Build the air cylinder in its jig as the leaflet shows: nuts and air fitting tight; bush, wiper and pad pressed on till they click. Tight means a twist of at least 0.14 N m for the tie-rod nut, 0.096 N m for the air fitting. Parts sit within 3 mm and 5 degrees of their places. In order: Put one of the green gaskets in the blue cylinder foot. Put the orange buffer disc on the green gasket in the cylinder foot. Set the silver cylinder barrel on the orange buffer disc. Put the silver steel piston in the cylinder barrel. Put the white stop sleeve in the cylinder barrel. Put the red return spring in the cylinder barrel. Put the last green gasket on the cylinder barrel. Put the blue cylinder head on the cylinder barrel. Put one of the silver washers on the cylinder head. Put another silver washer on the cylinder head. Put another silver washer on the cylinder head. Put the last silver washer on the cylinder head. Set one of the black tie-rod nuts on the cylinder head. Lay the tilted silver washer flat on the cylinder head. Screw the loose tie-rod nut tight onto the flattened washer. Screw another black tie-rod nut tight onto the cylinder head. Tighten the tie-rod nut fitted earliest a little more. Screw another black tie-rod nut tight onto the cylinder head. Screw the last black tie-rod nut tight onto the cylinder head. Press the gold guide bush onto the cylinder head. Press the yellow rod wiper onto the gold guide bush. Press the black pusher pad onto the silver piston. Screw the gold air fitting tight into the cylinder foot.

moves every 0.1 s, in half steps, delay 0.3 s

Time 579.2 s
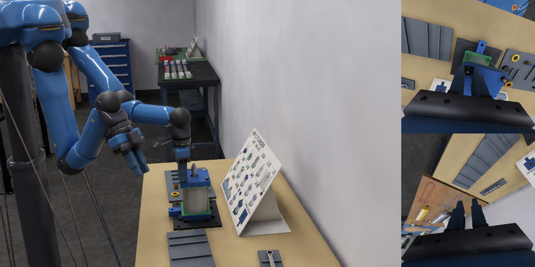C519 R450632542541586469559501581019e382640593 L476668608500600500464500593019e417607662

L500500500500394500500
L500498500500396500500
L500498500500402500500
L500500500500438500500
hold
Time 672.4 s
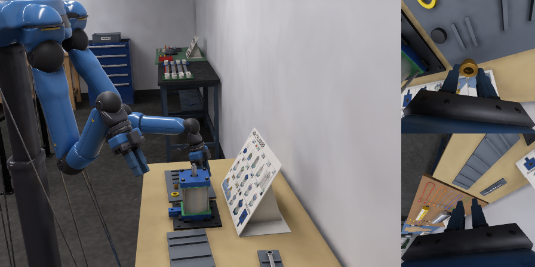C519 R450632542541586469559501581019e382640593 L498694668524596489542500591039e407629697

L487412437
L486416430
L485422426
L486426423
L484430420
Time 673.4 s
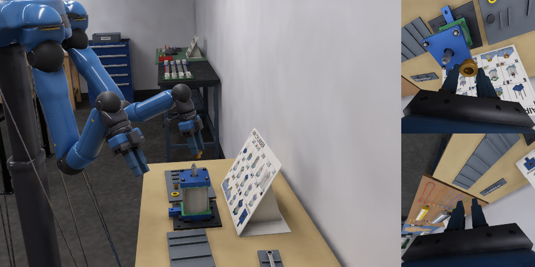C519 R450632542541586469559501580019e382640593 L490650631524597489542500591039e412621680

L497516481
L498512494
hold
hold
L500500500
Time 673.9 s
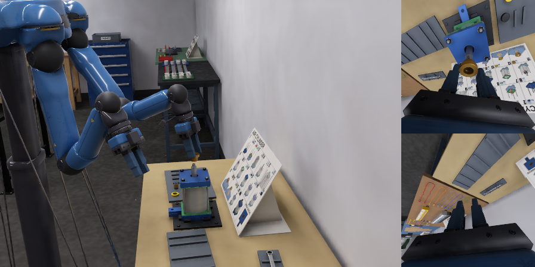C519 R450632542541586469559501581019e382640593 L488649619524597489542500591039e413617672

hold
L500504500
L497508499
L497510499
L498508501
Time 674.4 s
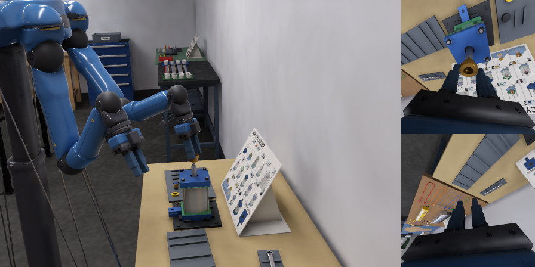C519 R450632542541586469559501581019e382640593 L488650619524597489542500591039e413617672

L498508501
L498510501
L500510500
L500510500
L498510501
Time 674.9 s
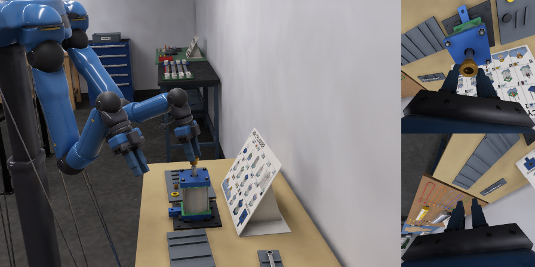C519 R450632542541586469559501581019e382640593 L488653619524597489542500591039e413617672

L498510501
L500510500
L500510500
L498508501
L498508501
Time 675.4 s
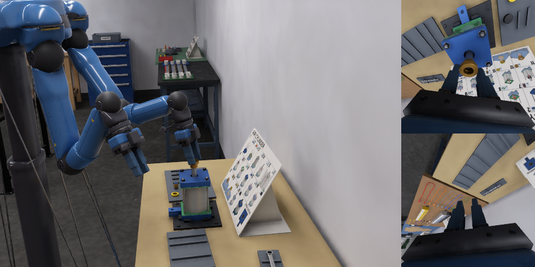C519 R450632542541586469559501581019e382640593 L488656619524597489542500591039e412618673

L500510500
L500510500
L500510500
L500508500
L498508501
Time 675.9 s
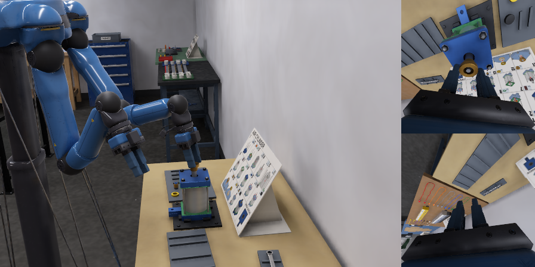C519 R450632542541586469559501581019e382640593 L488659619524597489542500591039e411619673

L498510501
L500510500
L500510500
L500508500
L498510501
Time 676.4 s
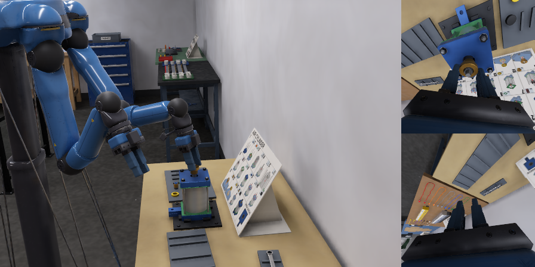C519 R450632542541586469559501581019e382640593 L488662619524597489542500591039e411619674

L498510501
L497510499
L500512500
L500514500
L500500500500500500500
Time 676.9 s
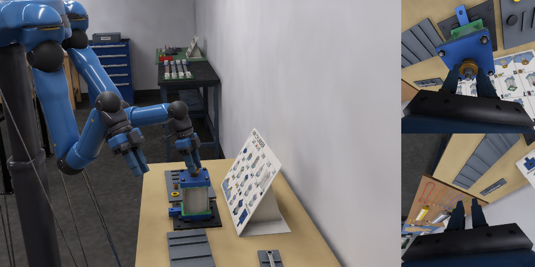C519 R450632542541586469559501581019e382640593 L488664619524596489542500591039e411619674

hold
hold
hold
hold
hold
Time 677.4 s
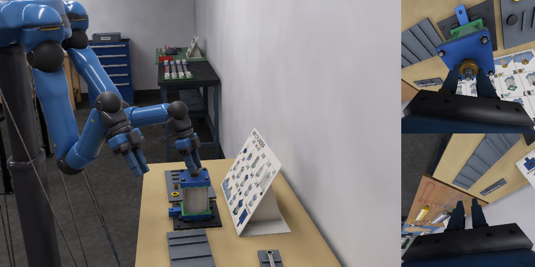C519 R450632542541586469559501581019e382640593 L488664619524596489542499591039e411619674

hold
L498504501499500503500
L498506501
L498510501
L498512501
L498514501
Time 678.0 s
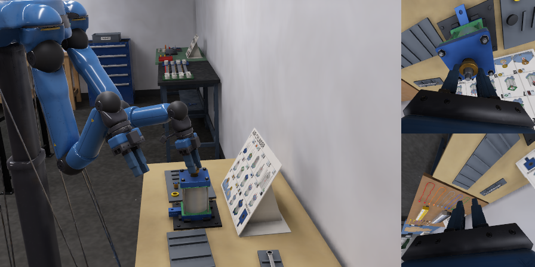C519 R450632542541586469559501581019e382640593 L488664619524596489542500591039e411619674

L502500499500500500500
L500500500
hold
hold
hold
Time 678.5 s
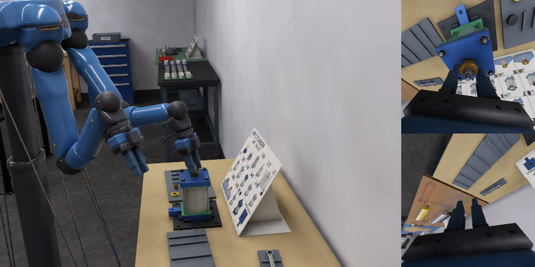C519 R450632542541586469559501581019e382640593 L488664619525596489542500591039e411619674

hold
hold
L498502501
L498506501
L498508501501500502500
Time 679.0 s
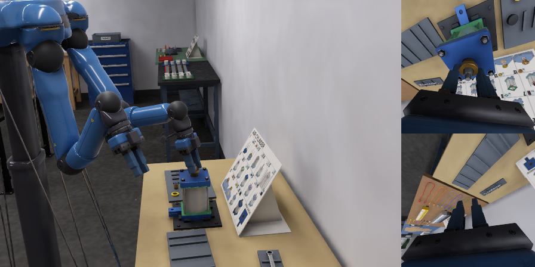C519 R450632542541586469559501581019e382640593 L488664619524596489542500591039e411619674

L498512501
hold
L500500500500500500500
hold
hold
hold
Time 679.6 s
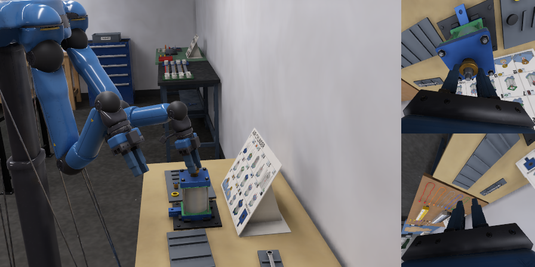C519 R450632542541586469559501581019e382640593 L488664619525596489542499591039e411619674

hold
hold
L502502499499500503500
L502504499
L503504501
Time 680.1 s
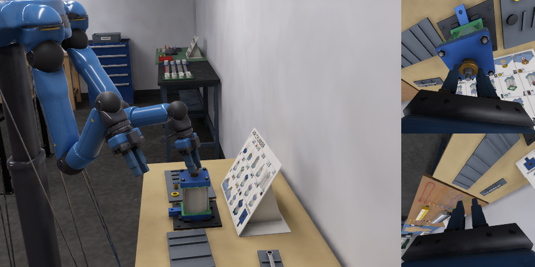C519 R450632542541586469559501581019e382640593 L488664619525596489542499591039e411619674

L501504502
L499504503
L498504504
L497504502
L496504500
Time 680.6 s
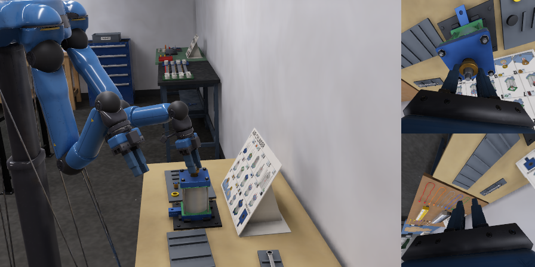C519 R450632542541586469559501581019e382640593 L488664619524597489542500591039e411619674

hold
L497504499
L499504498
L501504497
L502504499
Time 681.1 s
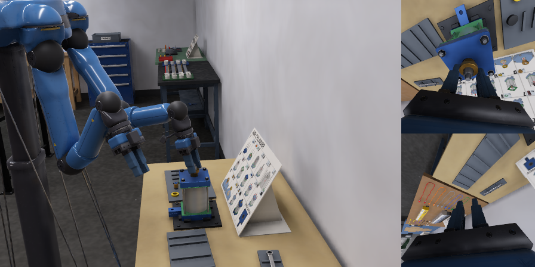C519 R450632542541586469559501581019e382640593 L488664619524596489542500591039e411619674

hold
hold
L500504500
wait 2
L502504499
L503504498
L504504500
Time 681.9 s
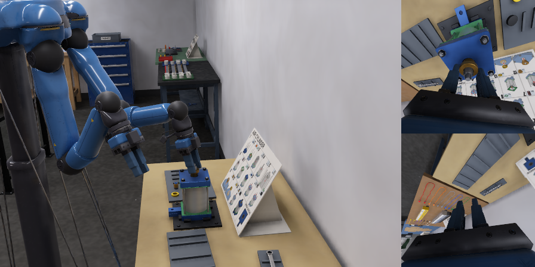C519 R450632542541586469559501581019e382640593 L488664619524597489542500591039e411619674

L504504502
L500498504
L496498505
L495498503
L494498502
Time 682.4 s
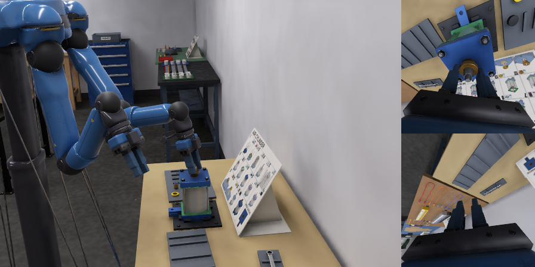C519 R450632542541586469559501580019e382640593 L488665619523597489543501591039e411619674

hold
L496498498
L498498497
L501498497
L503498498
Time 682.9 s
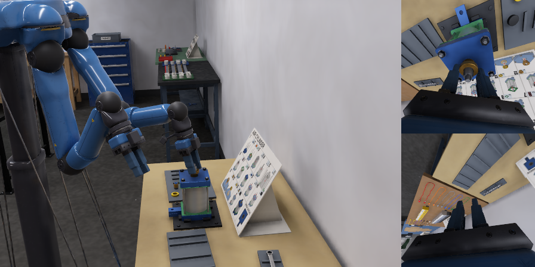C519 R450632542541586469559501581019e382640593 L488665619524596489542500591039e411620674

L504498500
L501498502
L499498503
L497498502
hold
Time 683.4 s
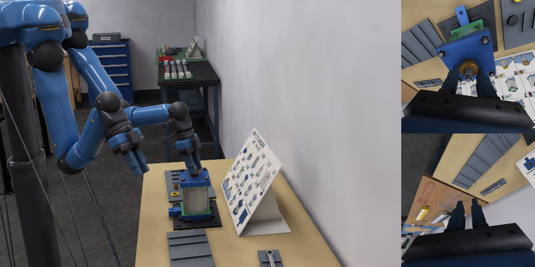C519 R450632542541586469559501581019e382640593 L488665619523597489542500591039e411619673

hold
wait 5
L498502501
L498506501
L498506501
hold
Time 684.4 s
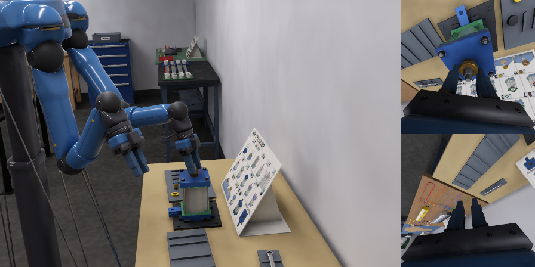C519 R450632542541586469559501581019e382640593 L488665619524597489542500591039e411619674

hold
L498504501500500500506
L498508501
L498508501
L498508501
L498508501
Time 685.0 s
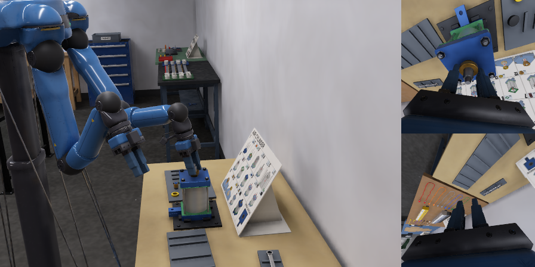C519 R450632542541586469559501581019e382640593 L488667619524596489542500591039e410620674

L498508501
L498508501
hold
hold
L497506502501498502490
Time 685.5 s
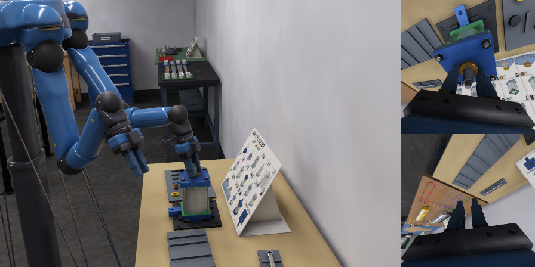C519 R450632542541586469559501581019e382640593 L488668619524596489542500591039e410620674

L497504502501498502514
L497504502501500502510
hold
hold
hold
L500500500
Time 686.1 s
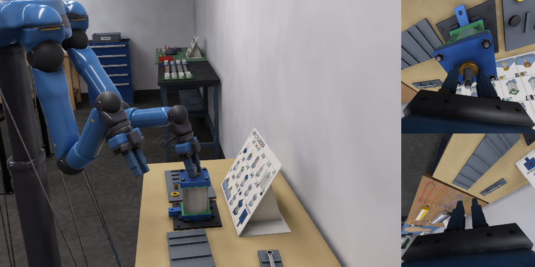C519 R450632542541586469559501581019e382640593 L488668619524596489542500591039e410620674

L500498500
L500484500
L500466500
L500448500
L500440500
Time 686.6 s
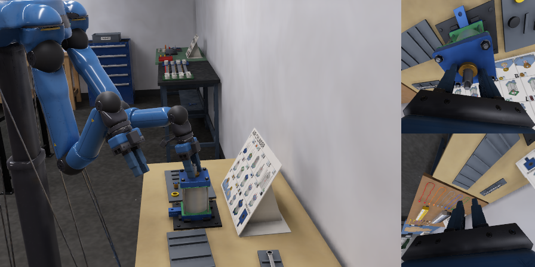C519 R450632542541586469559501581019e382640593 L487668619523597489542500591049e410620674

L500446500
L500462500
L500480500
L500494500
hold
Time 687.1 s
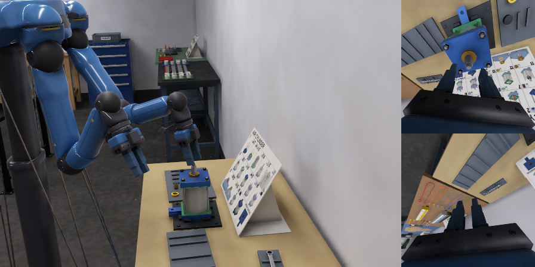C519 R450632542541586469559501581019e382640593 L487654619524597489542500591049e412618673

hold
L482500505499500503500
L460502512500498504497
L438520526503498508507
L425538539504498509500
L425554553505498511500
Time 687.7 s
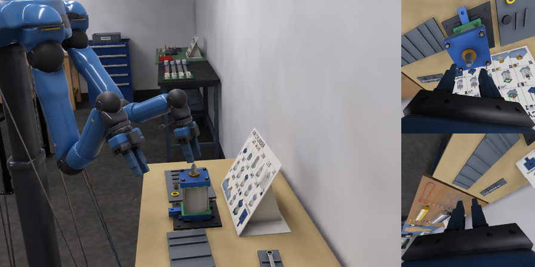C519 R450632542541586469559501581019e382640593 L485653620522597489542500591049e410620674

L434564564506498513504
L451570572506498513500
L464572576506498513500
L476574577506498513500
L488576577505498511500
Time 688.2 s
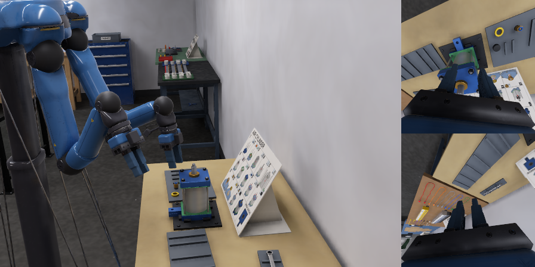C519 R450632542541586469559501581019e382640593 L466666633513599494540501592046e396631685

L499578575505498508500
L507576567505500508500
L509566547504500507500
L506550527502498503503
L502526511
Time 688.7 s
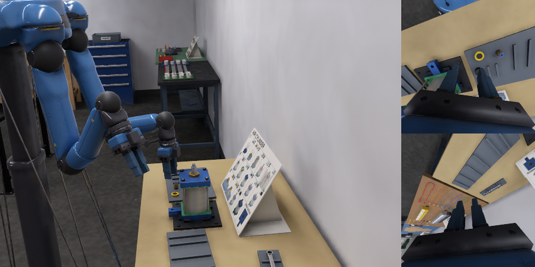C519 R450632542541586469559501581019e382640593 L462688654503600498539500592043e391636695

hold
hold
L500498500500500500503
L500498500500500500495
hold
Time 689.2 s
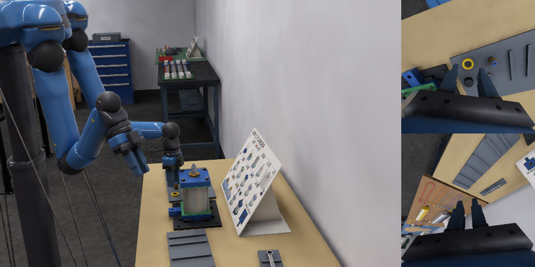C519 R450632542541586469559501581019e382640593 L463697660500600500538500593043e392636696

hold
hold
hold
L500500500
hold
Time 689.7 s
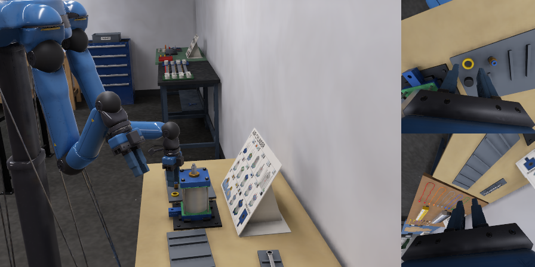C519 R450632542541586469559501581019e382640593 L463696659500600500538500593041e392636695

hold
L502518499
L504536500501502502500
L504546500
L503546501
L500534500
L500520500
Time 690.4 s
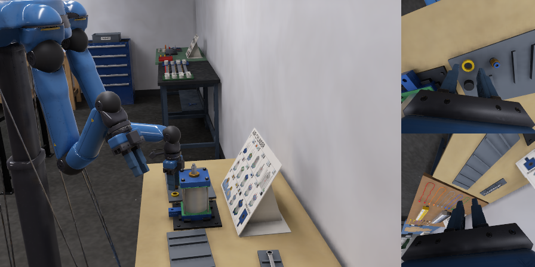C519 R450632542541586469559501581019e382640593 L464702659499600500539500592041e393635695

L500510500
hold
hold
L500500500500500500474
hold
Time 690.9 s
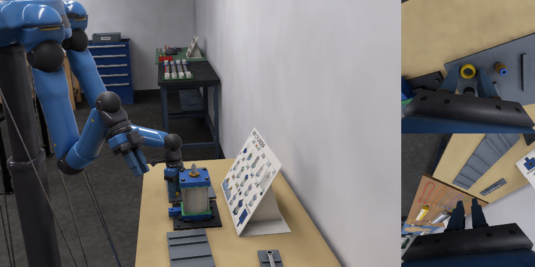C519 R450632542541586469559501581019e382640593 L464709659500600500539500592041e395634694

hold
hold
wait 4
L500476500
L502452499
L518434495
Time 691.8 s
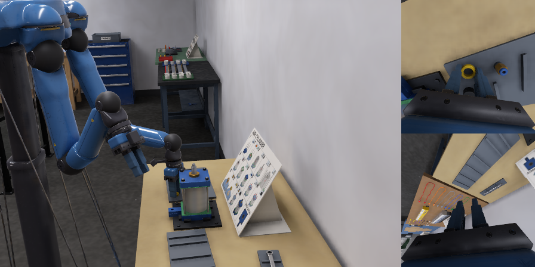C519 R450632542541586469559501581019e382640593 L464709659500600500539500592031e395634694

L534424490500502500500
L547418481
L555418474
L556418469500502500500
L552420462
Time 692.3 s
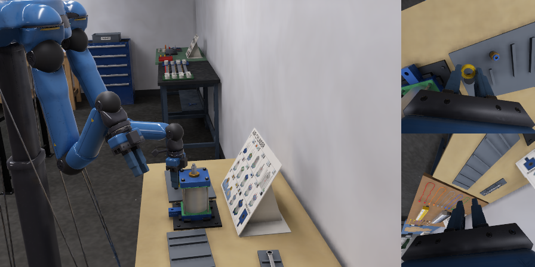C519 R450632542541586469559501581019e382640593 L469693658500600500540500592031e399632692

L546422453500502500500
L540422448
L532424439500502500500
L525428432
L516434425500502500500
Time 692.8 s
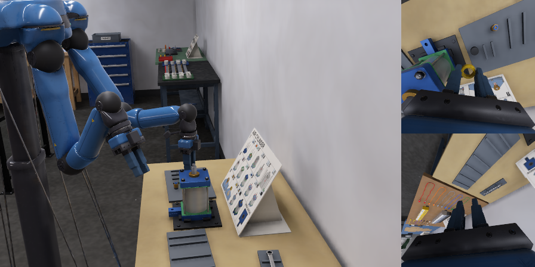C519 R450632542541586469559501581019e382640593 L483673649500600500541500591031e412623685

L505442423
L495460427500502500500
L490478437
L490500459
L493514478
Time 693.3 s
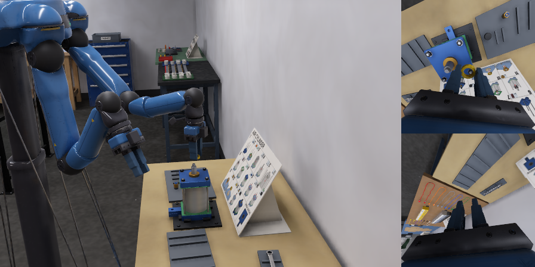C519 R450632542541586469559501580019e382640593 L488653627500600500542500591031e423607670

L497514492
hold
hold
hold
hold
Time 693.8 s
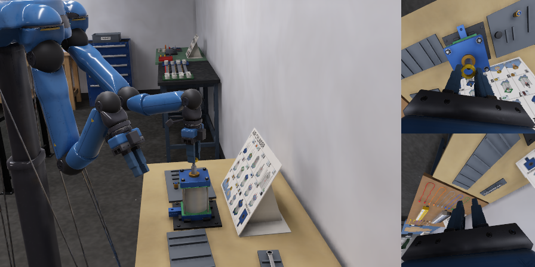C519 R450632542541586469559501581019e382640593 L487654619500600501543500590031e423604666

L498504501
L497508502
L497510502
L498510501
L498510501
L500510500
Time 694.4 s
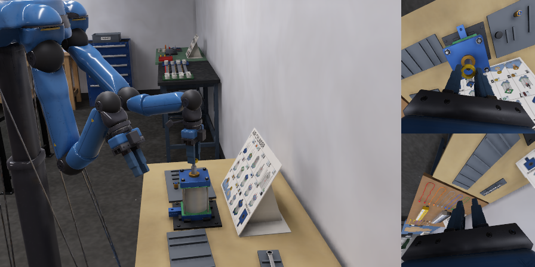C519 R450632542541586469559501581019e382640593 L486655620500600500543500590031e422605667

L500510500
L500508500
L498510501
L498510501
L500510500
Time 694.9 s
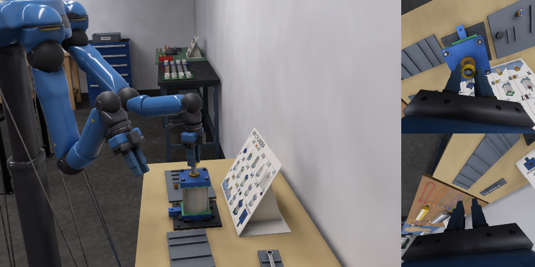C519 R450632542541586469559501581019e382640593 L486658620500600500543500590031e422605667

L500510500
L500508500
L500508500
L498510501
L498510501
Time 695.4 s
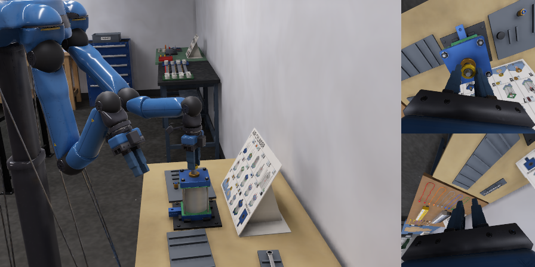C519 R450632542541586469559501581019e382640593 L486661620500600500543500590031e422605667

L500510500
L500510500
L500506500
hold
L498500501
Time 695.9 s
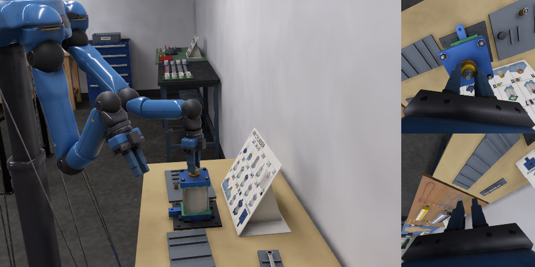C519 R450632542541586469559501581019e382640593 L486664620500600500543500590031e422606667

hold
hold
hold
L500504500500500500506
L500508500
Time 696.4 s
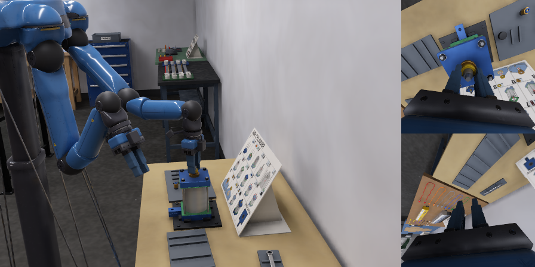C519 R450632542541586469559501581019e382640593 L486665620500600500543500590031e422606667

L500508500
L500508500
hold
hold
hold
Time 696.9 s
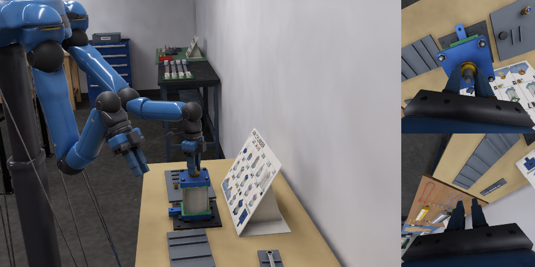C519 R450632542541586469559501581019e382640593 L486666620500600500543500590031e422605667

hold
L498504501500500500490
L498502501500500500514
L498502501500500500507
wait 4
L500494500
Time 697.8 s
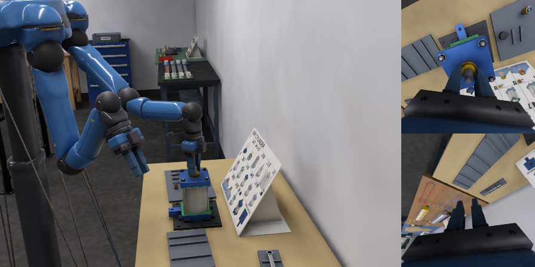C519 R450632542541586469559501581019e382640593 L486667620500600500543500590042e422606667

L500474500
L500452500
L498444501
L498448501
L500468500
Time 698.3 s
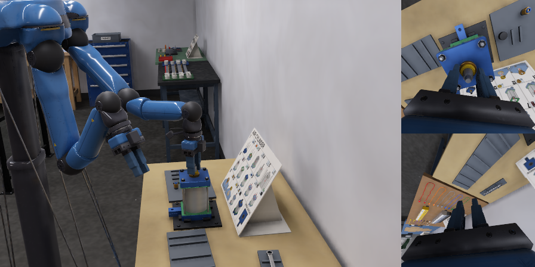C519 R450632542541586469559501581019e382640593 L486664620500600500543500590038e422606667

hold
hold
hold
hold
L496490517500506500500
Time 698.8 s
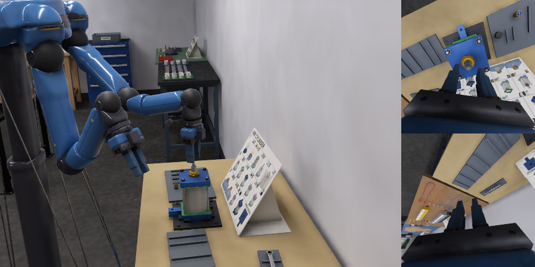C519 R450632542541586469559501581019e382640593 L486654620500600500543500590038e422605667

L492484536500512500504
L489498560500516500500
L486516581500522500500
L482536590500526500500
L483552587500526500500
